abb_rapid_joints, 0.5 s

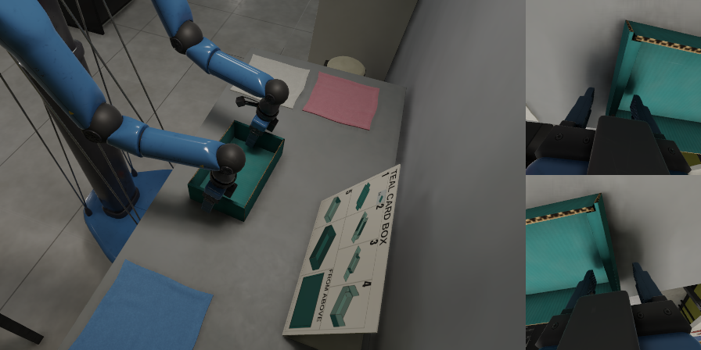R joints -8 12 78 3 -105 13, 448 -155 51, -27 2 -96, -8 -100 1, 66. L joints -11 18 69 1 -102 6, 475 131 46, -26 3 -97, -9 -100 -1, 65. Torso joints 788. Base. Camera 721 -658 934, -15 58 -80, 94 33 6
T_ROB_R: MoveAbsJ [-7.7,12.1,77.7,3.0,-104.8,12.8], vmax, fine, tool0;
T_ROB_R: g_MoveTo 65.9;
T_ROB_L: MoveAbsJ [-11.3,17.7,68.9,1.3,-101.5,6.3], vmax, fine, tool0;
T_ROB_L: g_MoveTo 65.5;
Set_torso [788.4];
Set_base [0.0,0.0,0.0];

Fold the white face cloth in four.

T_ROB_R: MoveAbsJ [-10.1,3.7,100.1,0.4,-105.9,15.6], vmax, fine, tool0;
T_ROB_R: g_MoveTo 71.9;
T_ROB_L: MoveAbsJ [-12.7,9.9,90.6,0.3,-106.1,7.2], vmax, fine, tool0;
T_ROB_L: g_MoveTo 71.5;
Set_base [-0.3,0.0,0.0];
